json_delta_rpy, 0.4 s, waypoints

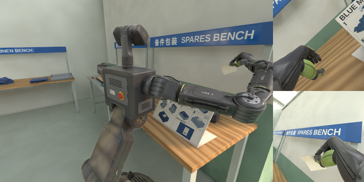R 556 -368 437, 49 76 -42, 52 13 84, 0, tips 15 39 124, 17 50 125, 6 44 66, -10 42 60, -22 41 54. L 434 182 195, 31 -14 -94, -85 40 -34, 26, tips 15 -26 124, 21 -67 125, 4 -67 126, -12 -68 122, -27 -70 110. Base. Camera -439 -586 543, 64 71 -31, 74 -67 -3

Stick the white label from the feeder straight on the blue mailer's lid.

{"right": {"position": {"x": -1.5, "y": 4.1, "z": 1.9}, "rotation": {"roll": -0.3, "pitch": 0.6, "yaw": -0.1}, "thumb": {"thumb_x": 1.6, "thumb_y": 5.1, "thumb_z": -1.6}, "index": {"index_x": 0.8, "index_y": -3.8, "index_z": -1.2}, "middle": {"middle_x": 0.0, "middle_y": 0.0, "middle_z": 0.5}, "ring": {"ring_x": 0.1, "ring_y": -0.2, "ring_z": -0.9}, "little": {"little_x": 0.4, "little_y": 0.0, "little_z": 0.1}}, "left": {"position": {"x": -1.0, "y": 3.1, "z": -0.2}, "rotation": {"roll": -0.1, "pitch": 0.0, "yaw": 0.0}, "thumb": {"thumb_x": 0.1, "thumb_y": 0.3, "thumb_z": 0.1}, "index": {"index_x": 0.0, "index_y": -0.2, "index_z": 0.0}, "middle": {"middle_x": 0.0, "middle_y": 0.6, "middle_z": -1.2}, "ring": {"ring_x": 0.0, "ring_y": 0.1, "ring_z": 0.0}, "little": {"little_x": 0.1, "little_y": 0.2, "little_z": 0.0}}, "base": {"forward": -11.6, "left": 49.1, "turn_left": -1.6}}
